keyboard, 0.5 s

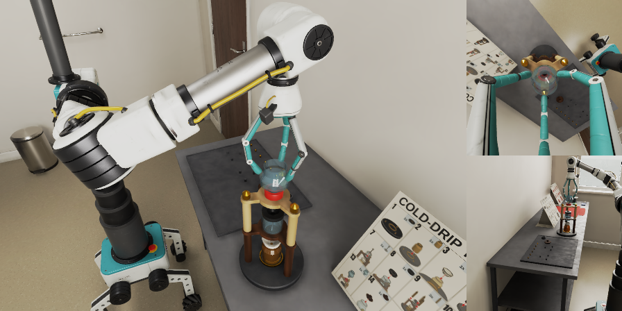R 78 384 497, -1 100 1, -57 -1 82, 65, tips 0 -39 199, 33 19 200, -34 20 199. Base. Camera 1497, -3 57 82, 100 5 0

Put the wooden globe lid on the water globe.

> d2 r49 w37 x25 thumb 0 12 0 index -13 -7 0 middle 12 -7 0
